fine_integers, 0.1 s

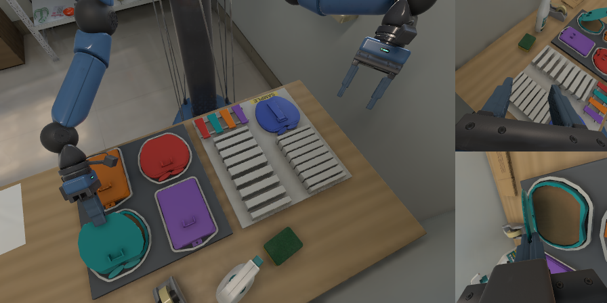R 663 -413 118, 78 11 -62, -62 -8 -78, 5. L 614 258 302, 45 -52 -73, -77 -64 -2, 60. Base. Camera 901 -142 741, -47 14 -87, 29 96 0
66271,-41330,11803,-17749,15515,-7491,466,61377,25753,30208,24172,-11505,9675,5966,0,0,0

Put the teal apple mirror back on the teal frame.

66249,-41353,10955,-17741,15523,-7486,0,61371,25732,30226,24173,-11501,9667,5966,3,-15,-2
